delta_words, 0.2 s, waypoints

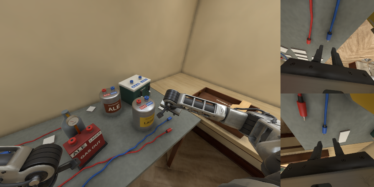R 195 438 439, 26 86 43, -78 -7 62, 35. L -308 441 31, -39 87 -31, 64 0 -77, 28. Base. Camera 520, 0 56 83, 100 0 0

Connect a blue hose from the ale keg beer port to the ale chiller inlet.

R down 6 tipaway 0 L down 5 tipaway 0 B500500500
